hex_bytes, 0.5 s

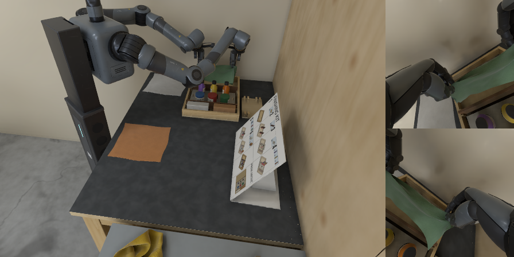R 244 671 1394, -3 100 0, 8 0 100, 0, tips 18 45 121, 25 59 124, 6 55 124, -14 43 56. L 55 670 1410, 4 100 0, -8 1 -100, 0, tips 17 -42 121, 25 -60 124, 6 -57 124, -14 -42 57. Base. Camera 1679, 1 64 77, 100 -1 0

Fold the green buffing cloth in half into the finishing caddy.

7ED81AA248027E87F2FFF8008008008008008008008008008008008007F27FAA257F87FD7E8FEE800800800800800800800800800800800800800800800
